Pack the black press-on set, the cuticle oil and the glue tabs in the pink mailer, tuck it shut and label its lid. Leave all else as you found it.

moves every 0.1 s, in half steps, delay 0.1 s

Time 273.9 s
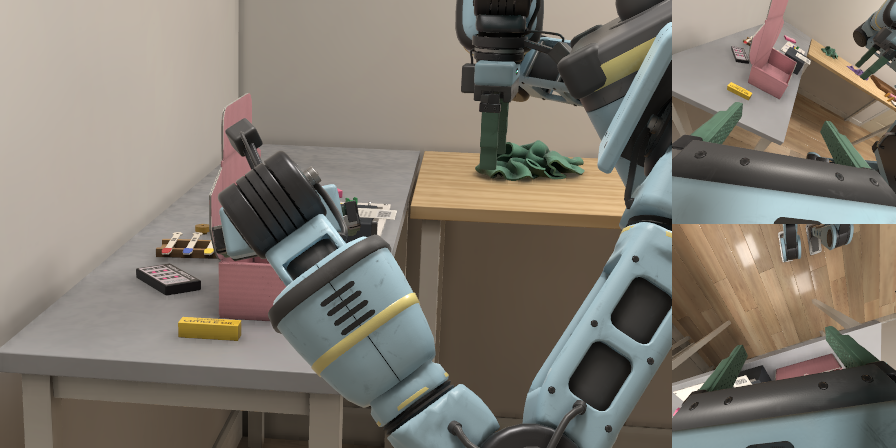C515 R548577609500600500475500403110e563550678 L485583529506538592598478503110e533613451

hold
R500494500e490514492 L500492500e500482478
R500478500e480524482 L500476500e499448450
R500464500e487502485 L499462498501500502500e500420437
R500460500e501472494 L499458498e503414444
R500466500e506466498 L500466500e504424456
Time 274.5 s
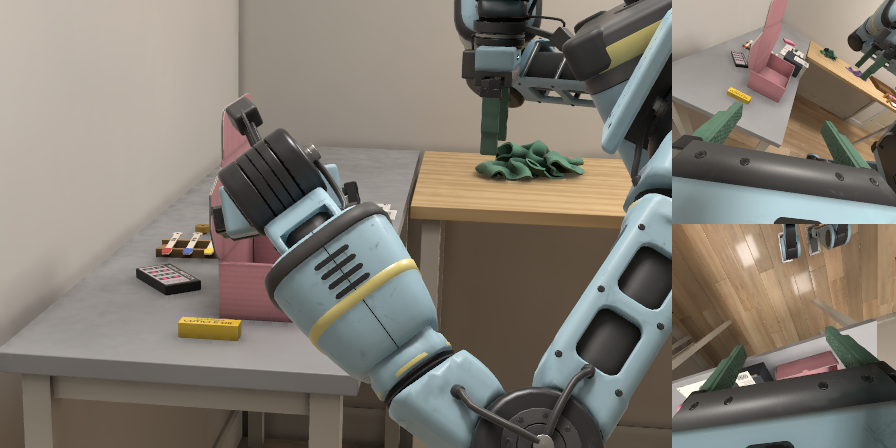C515 R548569609500600500475500403110e560550676 L485575529505537593598479503110e533598440

R500484500e504482499 L500486500499500498500e503446466
L500500500e501472477
Le500492490
hold
hold
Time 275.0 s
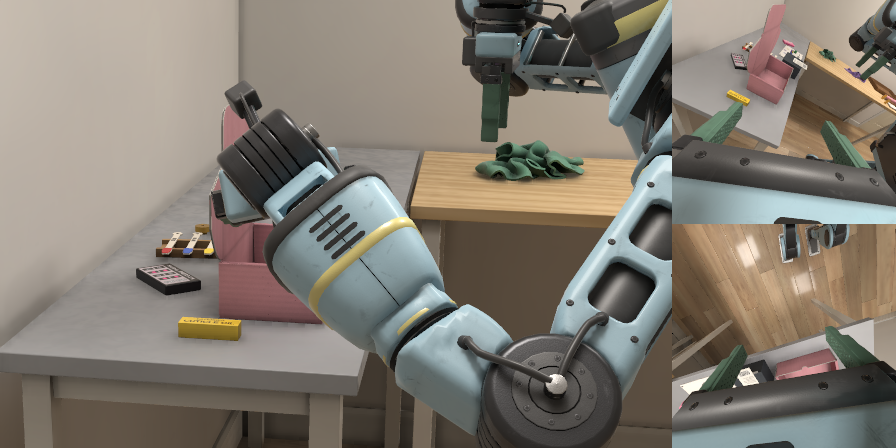C515 R548568609500600500475500403110e561548676 L485574529506538592597478503110e533590435

hold
B500499501
B501496503
B501493506
B502489509
B502485512
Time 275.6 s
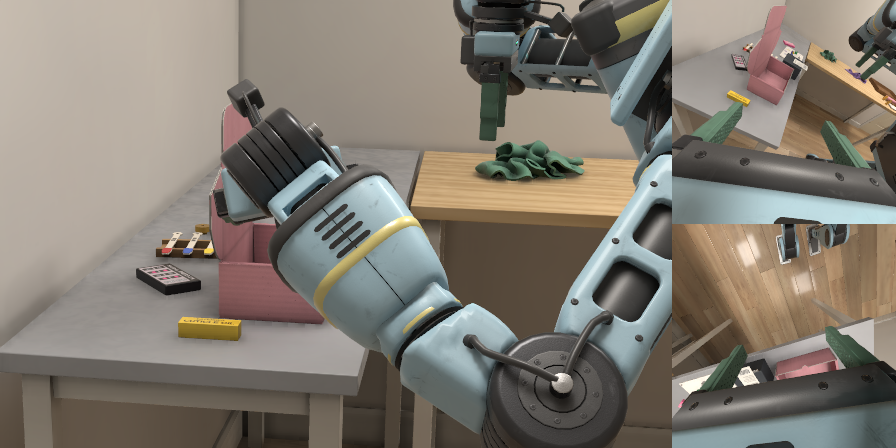C515 R547567611500600500477500403110e559548678 L485574530504538593597478505110e535590437

B503481514
B503478517
B504475520
B505472522
B505470523
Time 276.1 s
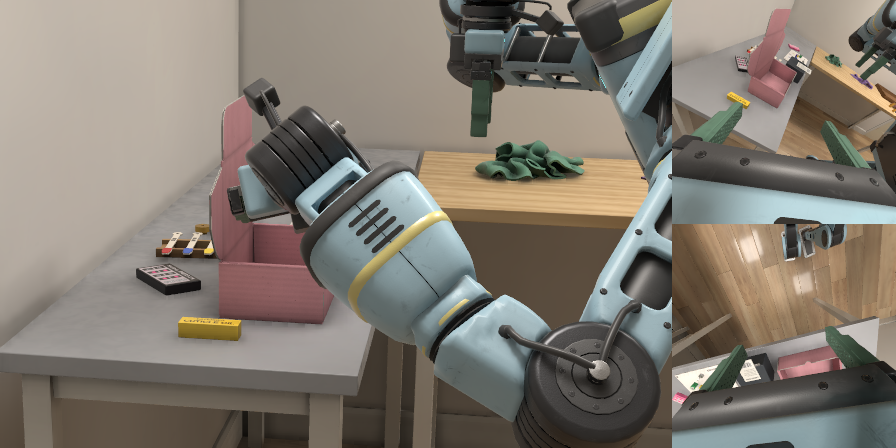C515 R543567619500600500484500401110e551548686 L487574534498538593597478511110e543590444

B506468526
B506466527
B506464528
B506463529
B507463530
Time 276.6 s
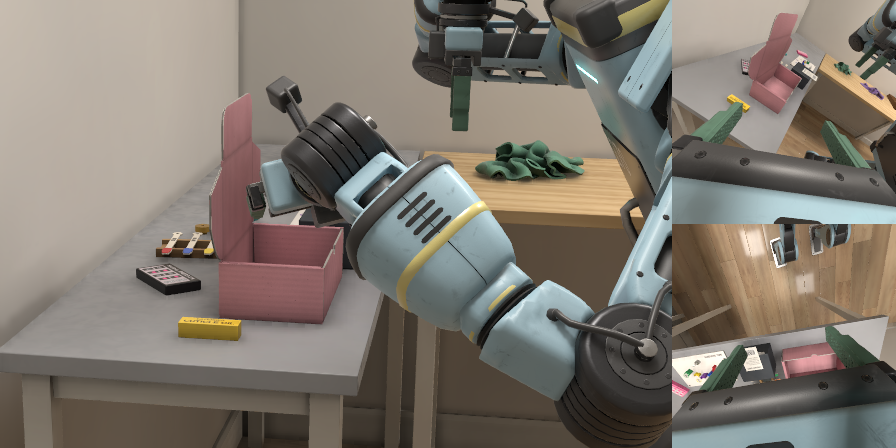C515 R537567631500600500494500400110e537548699 L490574541488538592595478521110e555590457

B507462531
B507461531
B506461530
B506462530
B506464529
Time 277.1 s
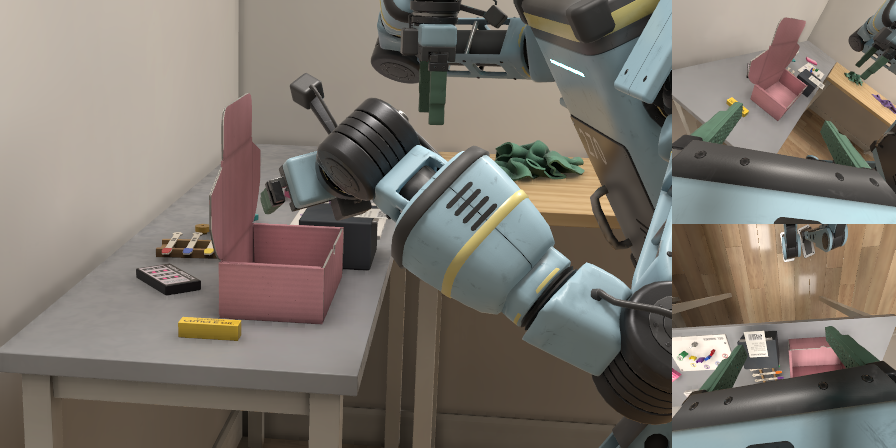C515 R529567642500600500504500400110e524548708 L491574547479538590593478531110e564590469

B506465528
B506467526
B506469525
B505471523
B504473521
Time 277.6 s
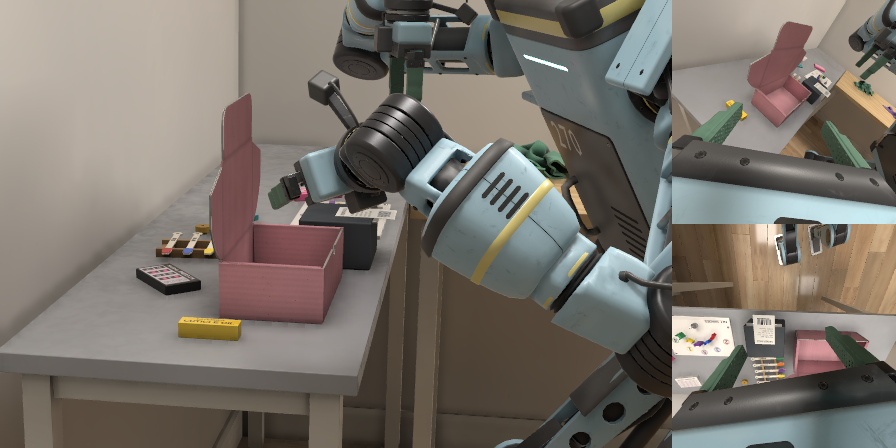C515 R520567652500600500514500401110e508548717 L492574554470538587589478540110e573590484

B504477518
B503480516
B503483513
B502486511
B502490508
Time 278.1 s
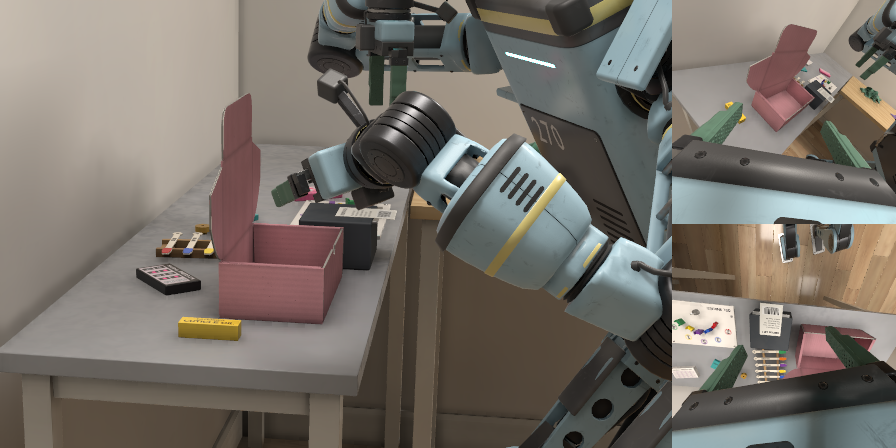C515 R514567658500600500521500402110e496548723 L493574558464538585586478546110e578590495

B501494505
hold
hold
hold
hold
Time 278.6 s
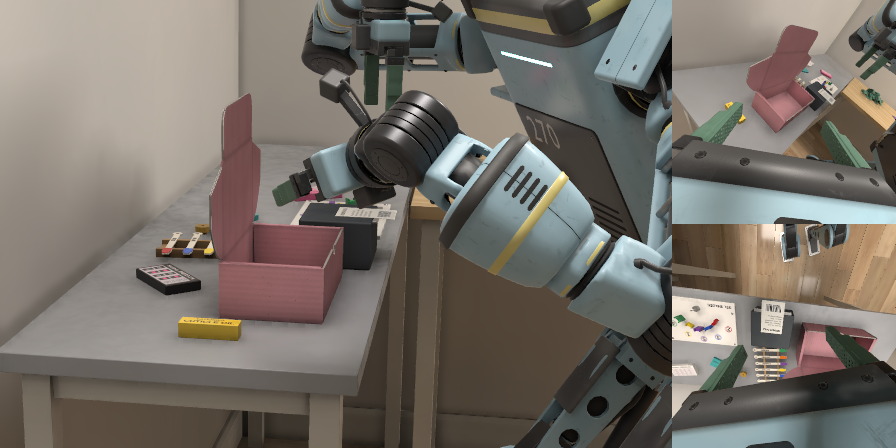C515 R513567658500600500522500402110e495548724 L493574558463538585586478547110e578590496

hold
R484510516494508497471e528492547
R466520531485516496500e559490595
R448528547477522493500e588498617
R439534557471526492500e608506615
R425536560469532492500e612504598
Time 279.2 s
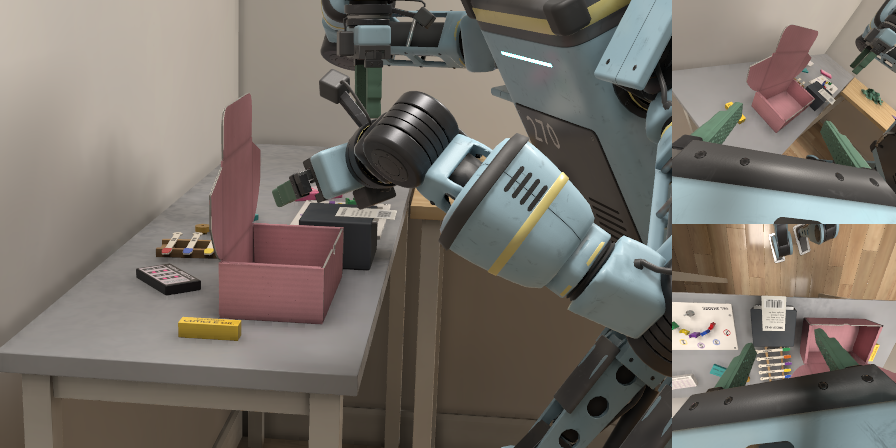C515 R505572666504599487509487401081e512547746 L493574559463538585586478547110e578590496

R413536558470536490500
R399532544480538488500
R386524523492538489500
R382514495506534487500
R385504471520532485500
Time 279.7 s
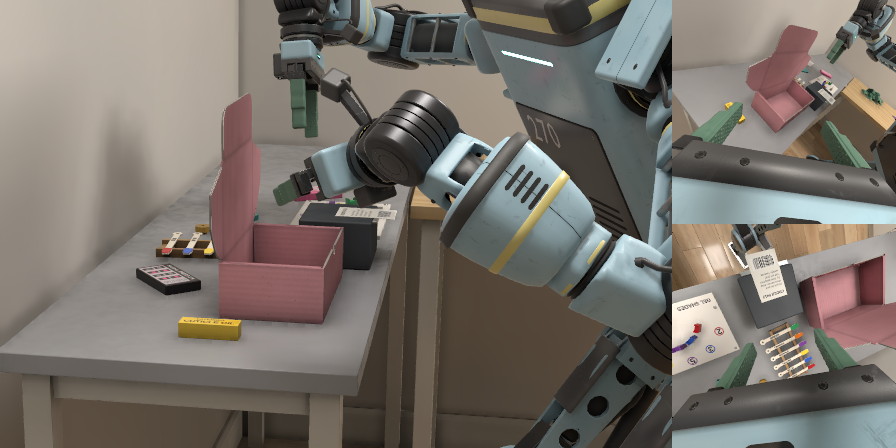C515 R478580678505595469474471408081e517551750 L493574559463538585586478547110e578590496

R392500448526530486500e388506390
R401504435529528488500e400482384
R409516423525532489500e414476382
R418528414519536491500e430486382
R431544408513536492500
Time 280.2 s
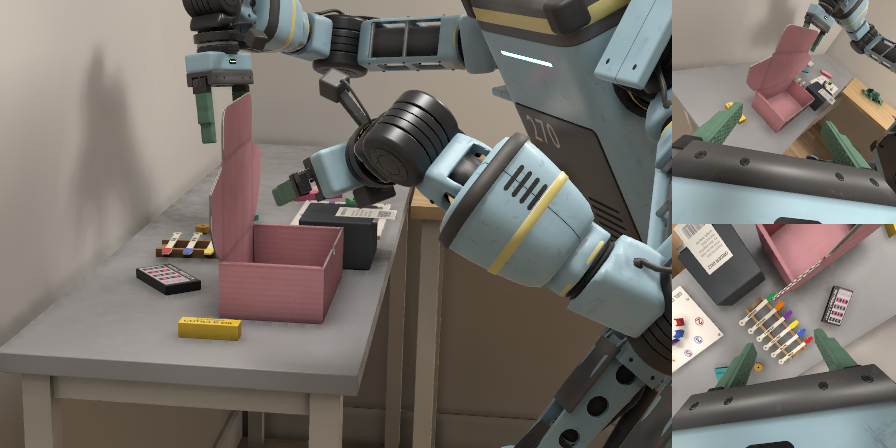C515 R450584663511598486445495416081e493549720 L493574559463538585586478547110e578590496

R445554402505538495500
R457560401502538500500
R463560406502536500500
R472550423500528500500
R482534444500520500500
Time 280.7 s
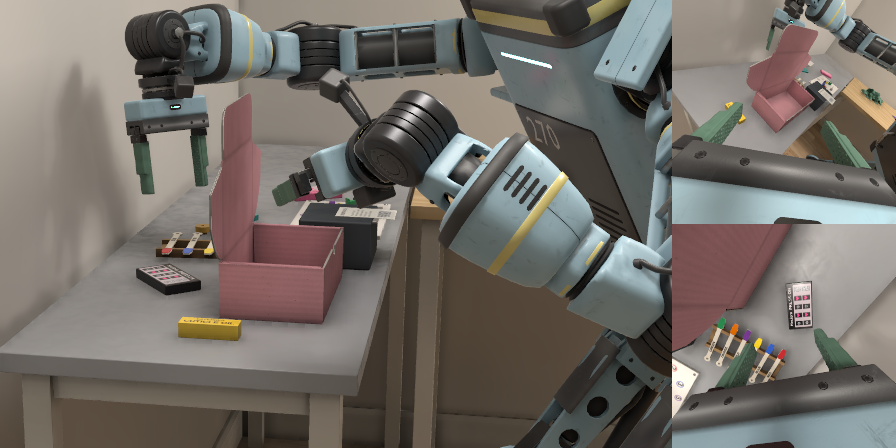C515 R436599640511598486421500439081e486554696 L493574559463538585586478547110e578590496

R492516467500510502500
hold
hold
R500498498500500500500
hold
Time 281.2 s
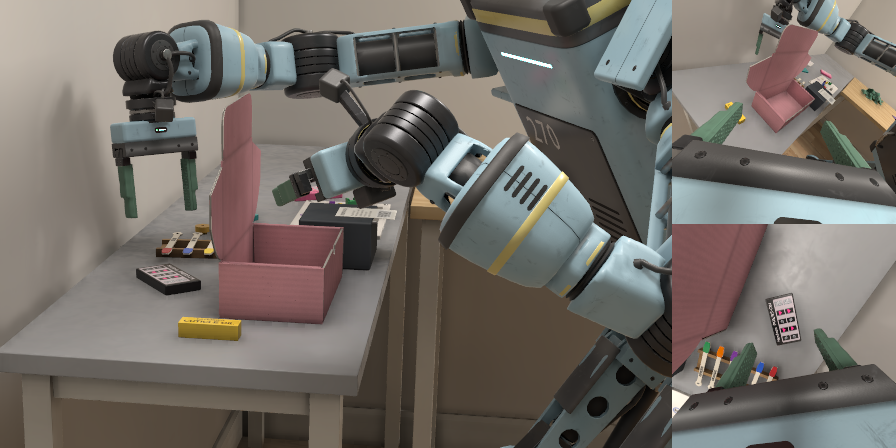C515 R434602634509599486417500444081e486555692 L493574559463538585586478547110e578590496

hold
hold
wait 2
R500528500
R500554502500502500500
R500562502
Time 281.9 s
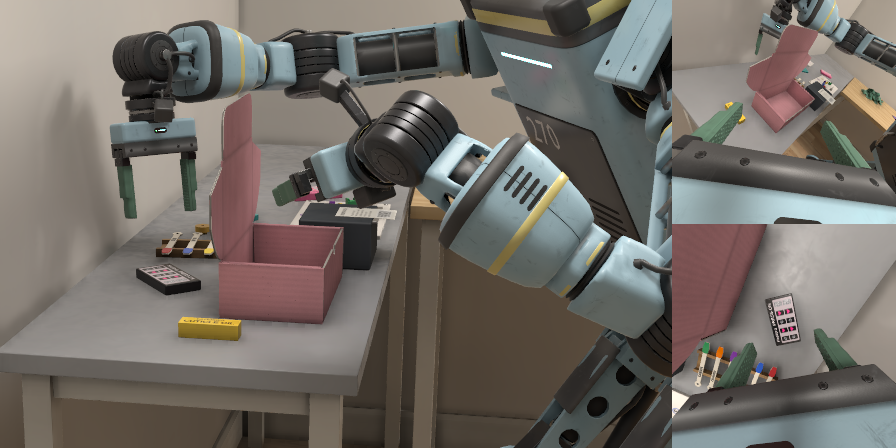C515 R434606634510599486417500444081e486557692 L493574559463538585586478547110e578590496

R500550502
R502530502
R500510500
hold
R500500500
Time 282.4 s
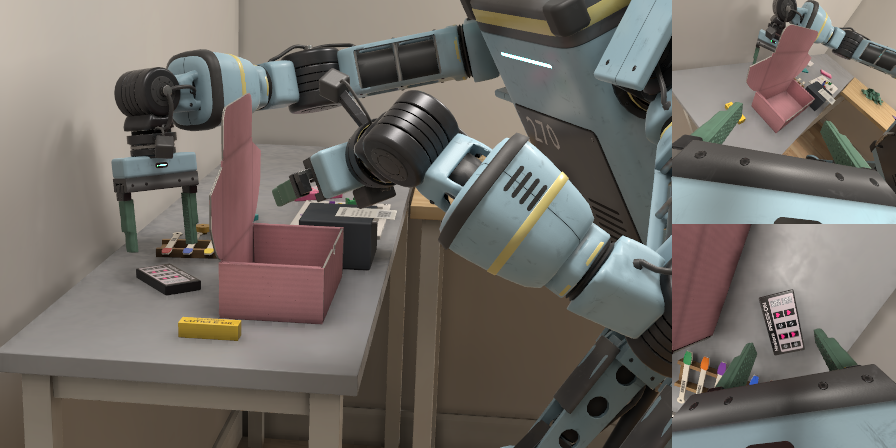C515 R434615635509599486416500445081e487560692 L493574559463538585586478547110e578590496

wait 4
R502518498
R503536496
R505540495
R503534496
R503530496
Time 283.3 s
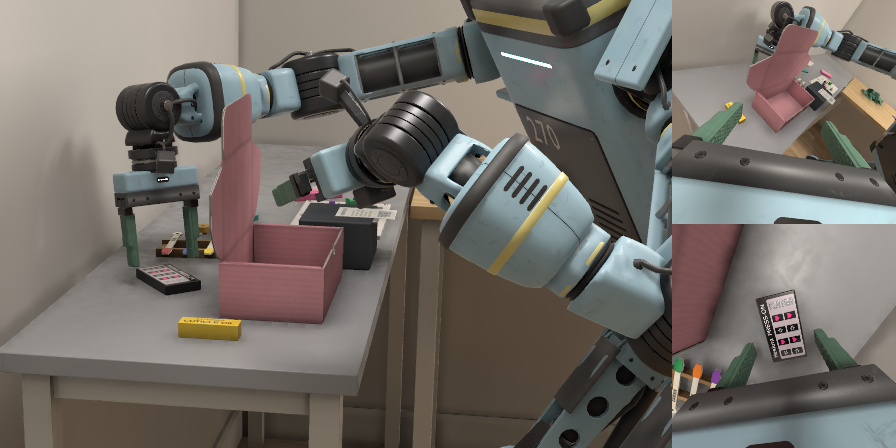C515 R435621634509599486416500445081e488564691 L493574559463538585586478547110e578590496

R503526496
R501514496
hold
R500500500
hold
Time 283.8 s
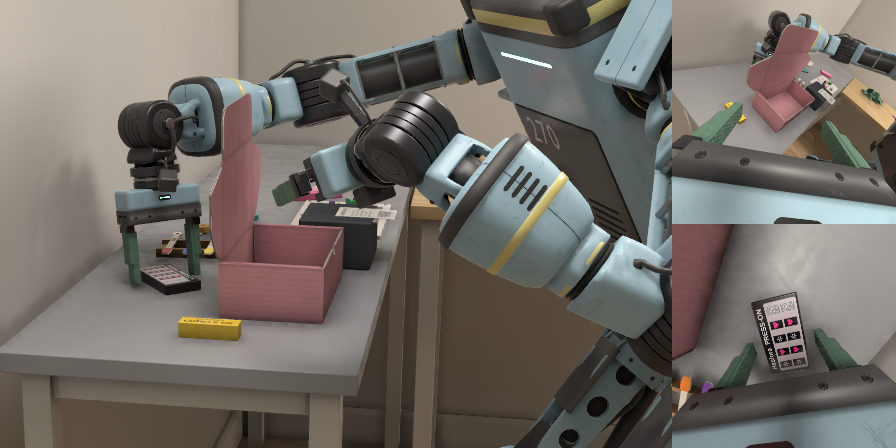C515 R436626633509599486416500445081e488565690 L493574559463538585586478547110e578590496

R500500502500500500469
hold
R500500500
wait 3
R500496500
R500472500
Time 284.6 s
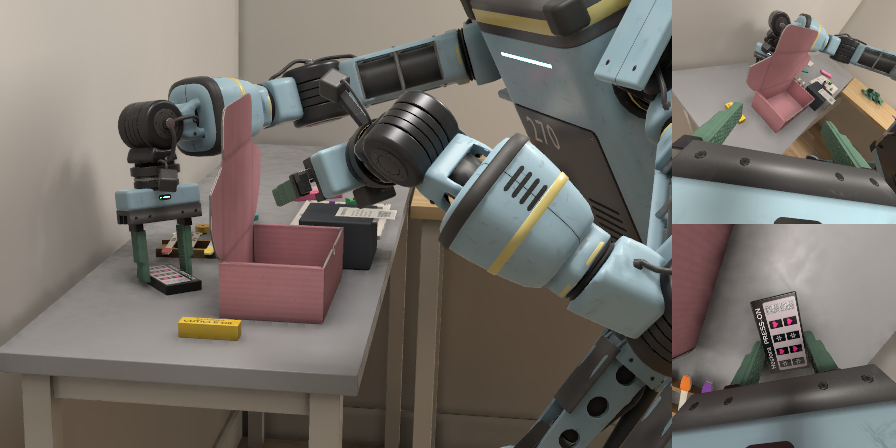C515 R436626633509599486416500445054e488565690 L493574559463538585586478547110e578590496

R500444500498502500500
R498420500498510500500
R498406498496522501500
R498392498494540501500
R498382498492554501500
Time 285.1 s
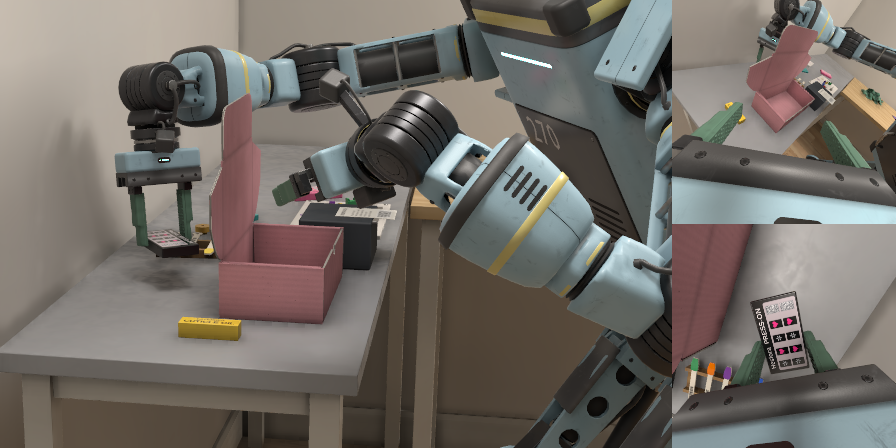C515 R435610633507598483412498452054e487559694 L493574559463538585586478547110e578590496

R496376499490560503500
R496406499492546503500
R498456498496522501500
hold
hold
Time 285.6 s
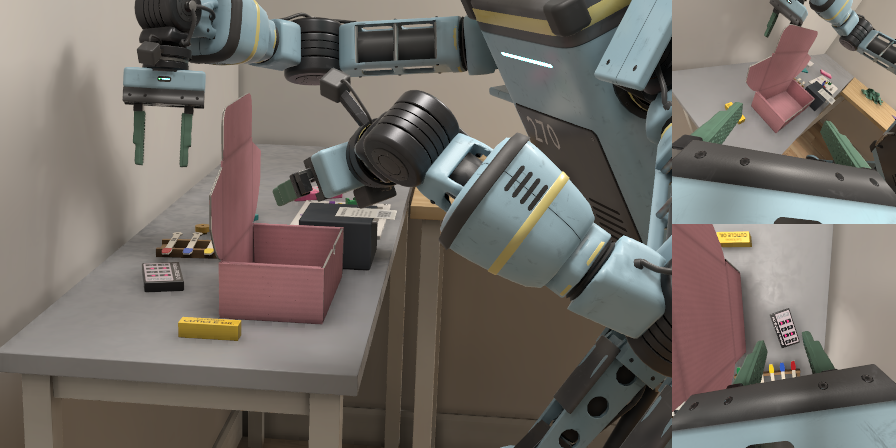C515 R435584633497597475400495492050e486550700 L493574559463538585586478547110e578590496

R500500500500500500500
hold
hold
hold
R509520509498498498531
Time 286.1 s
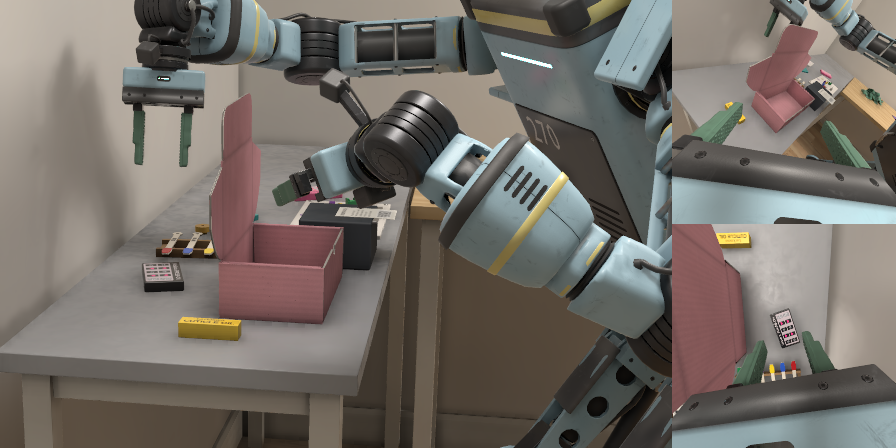C515 R434584632497597475400495492050e486550700 L493574559463538585586478547110e578590496

R519544520494494497500
R520570528491492495500
R514586530489490493500
R495592525487490494500
R476584517487490494500
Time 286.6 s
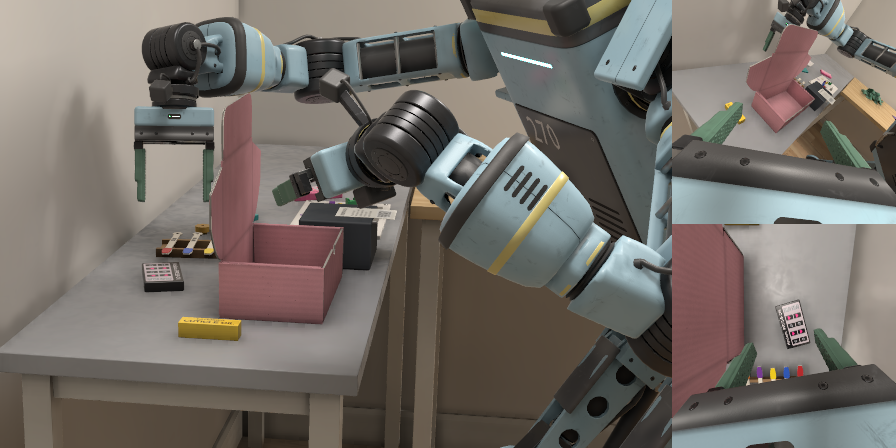C515 R438603639503594467401498485081e490561709 L493574559463538585586478547110e578590496

R473566512491492495500
R479544507494496497500
R488520502
R496506501
hold
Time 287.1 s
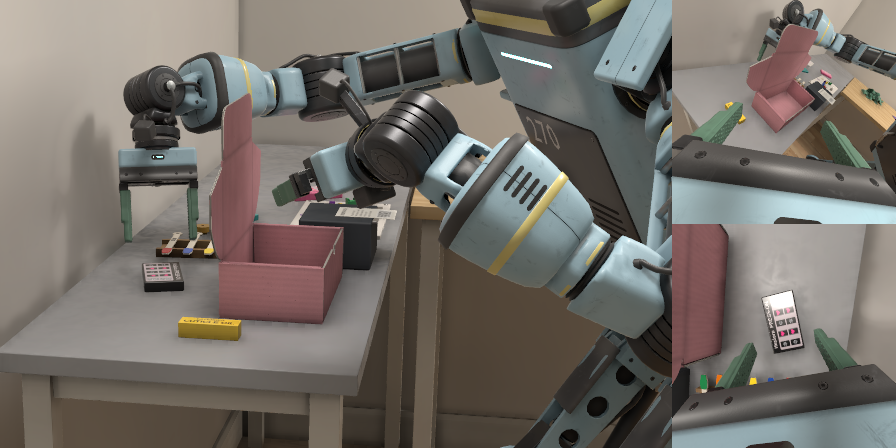C515 R433614641507593463402500481081e491565705 L493574559463538585586478547110e578590496

hold
R500500500500498500500
hold
R500500500500500500500
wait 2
R503520492
R504540485
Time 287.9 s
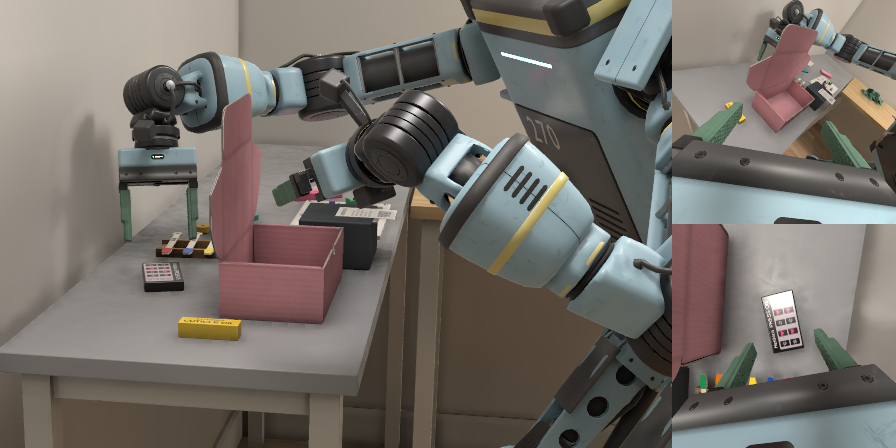C515 R433614641507593463402500480081e491566705 L493574559463538585586478547110e578590496

R506546483500502500500
R504538483
R504534485
R502526488
R501516494
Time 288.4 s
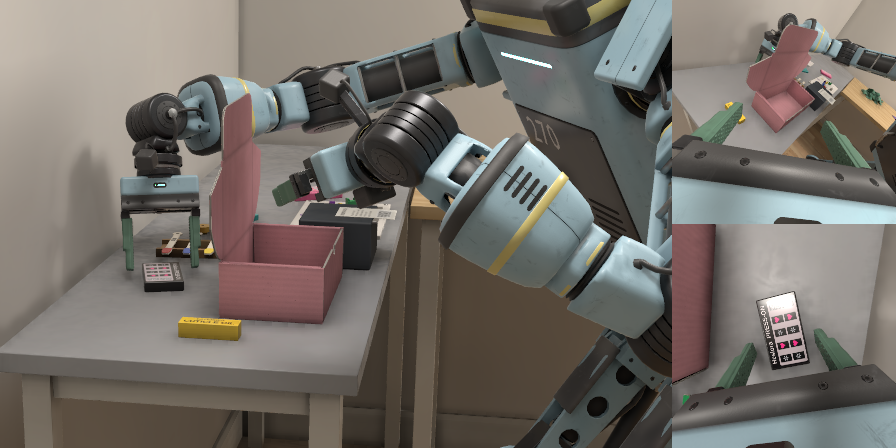C515 R434624637507593463402500481081e491570702 L493574559463538585586478547110e578590496

hold
hold
R500502500500500500469
hold
hold
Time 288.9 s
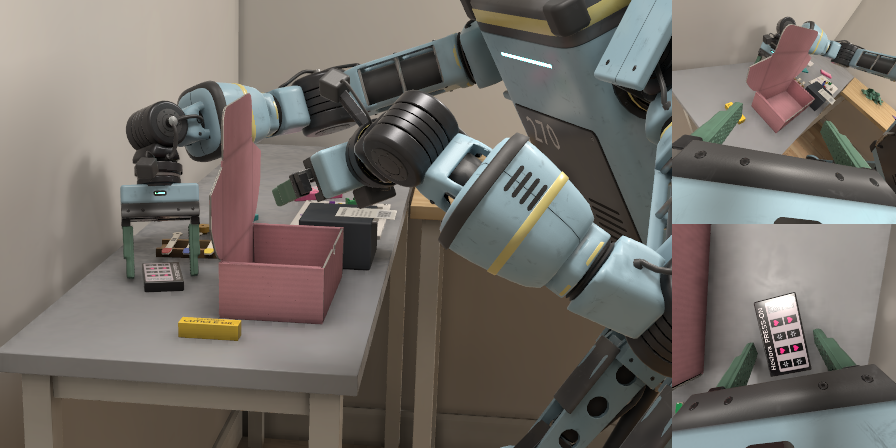C515 R434626636507592463402499481065e492571701 L493574559463538585586478547110e578590496

hold
R502496500
R502472500
R501442504500502500500
R505422520500512500500
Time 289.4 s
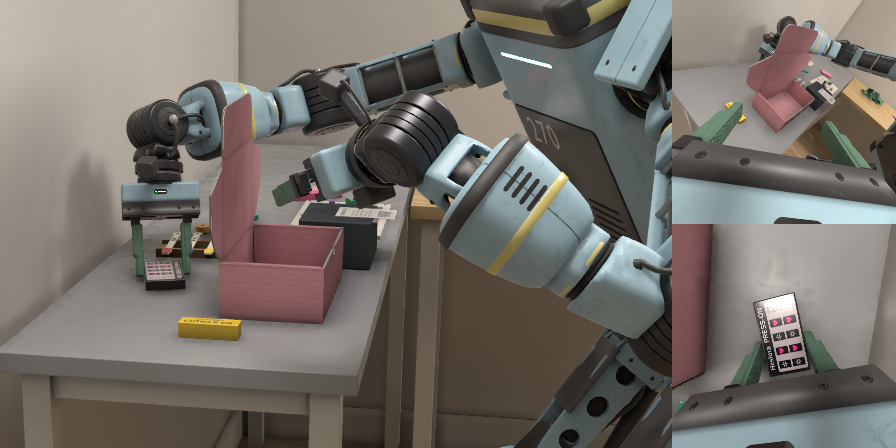C515 R434624636507593463402500481054e491570702 L493574559463538585586478547110e578590496

R511416539500526500500
R519416564500544500500
R523418584498556500500
R526422589496560501500
R527428585498558500500
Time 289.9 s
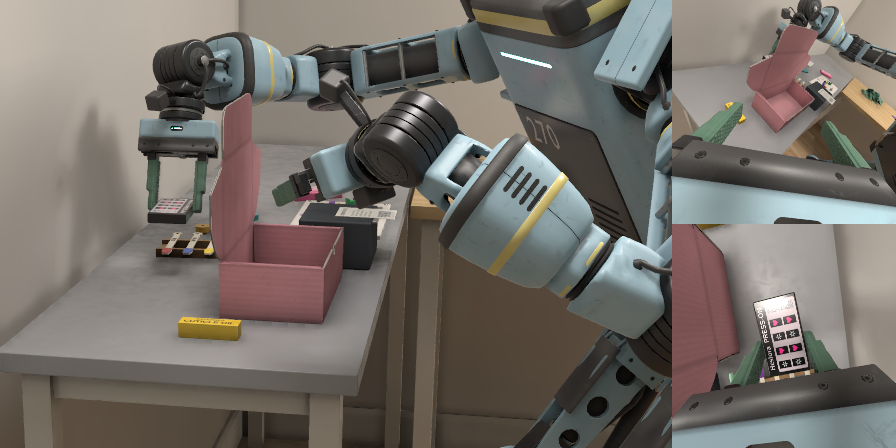C515 R439600651492592462402499518054e499561727 L493574559463538585586478547110e578590496

R521442568500546498500
R514460547500530498500
R507480523500516500500
hold
hold
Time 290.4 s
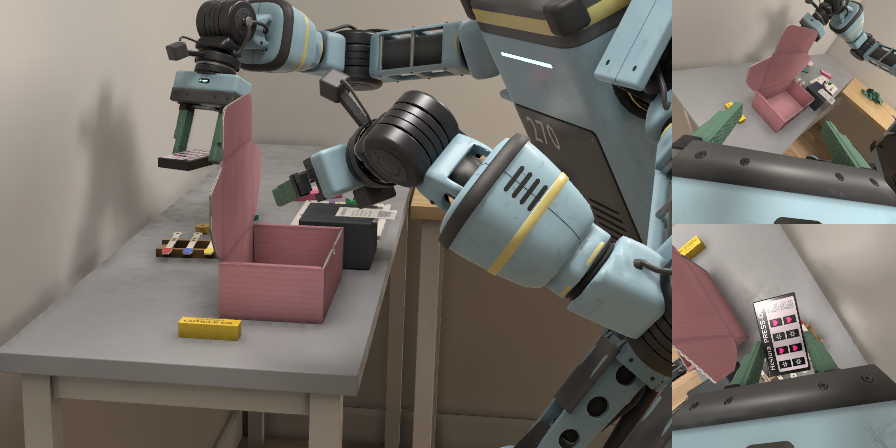C515 R444588665481592465412499547054e505556737 L493574559463538585586478547110e578590496

hold
hold
B500500499
B498504492
B495511479
B493519464
